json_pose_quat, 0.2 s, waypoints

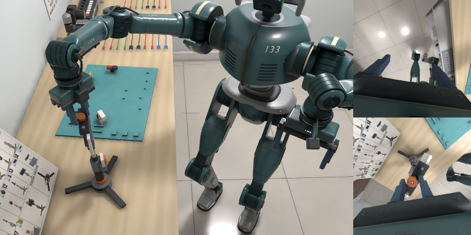R 581 -318 351, 2 1 -100, -100 7 -2, 34. L 387 253 353, 0 0 -100, 0 -100 0, 110. Base. Camera 1003 269 1025, -59 -37 -71, -53 85 0
{"right": {"position": [0.581, -0.318, 0.351], "rotation": [0.009, -0.682, 0.731, -0.003], "gripper": 0.034}, "left": {"position": [0.387, 0.253, 0.353], "rotation": [0.000, -1.000, -0.001, 0.000], "gripper": 0.110}, "base": [0.000, 0.000, 0.000]}

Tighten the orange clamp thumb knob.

{"right": {"rotation": [0.009, -0.681, 0.732, -0.002], "gripper": 0.039}}
